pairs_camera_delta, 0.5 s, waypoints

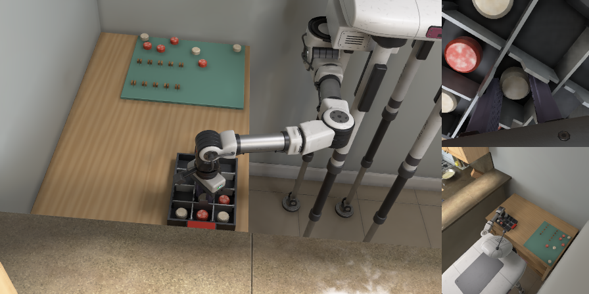R -49 147 1375, -8 67 73, -67 -58 46, 31. Base. Camera 1140, 8 -67 -74

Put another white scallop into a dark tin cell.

position x=+0 y=+1 z=+1 rotation rx=+0.2 ry=+0.2 rz=-0.8 grip=+4 | base forward=+0 left=+0 turn_left=+0.0
